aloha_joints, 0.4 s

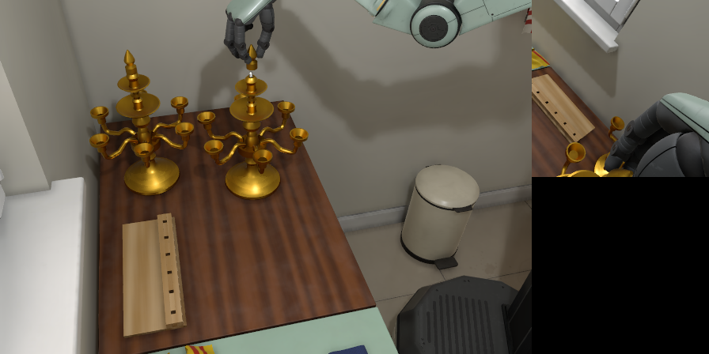R joints 11 48 69 28 -91 -43, 798 -36 408, 0 0 -100, 78 63 0, 16, tips 20 37 149, 31 72 150, 8 73 150, -13 52 67. Torso joints 830. Base. Camera 554 1018 1009, 14 -72 -68, -98 -20 0
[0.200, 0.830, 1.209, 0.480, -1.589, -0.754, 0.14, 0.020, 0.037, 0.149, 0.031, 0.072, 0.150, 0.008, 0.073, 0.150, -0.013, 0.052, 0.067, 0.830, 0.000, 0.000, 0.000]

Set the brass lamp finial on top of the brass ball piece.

[0.199, 0.843, 1.178, 0.491, -1.574, -0.776, 0.01, 0.021, 0.051, 0.145, 0.029, 0.064, 0.147, 0.008, 0.068, 0.147, -0.013, 0.052, 0.067, 0.830, 0.000, 0.000, 0.000]
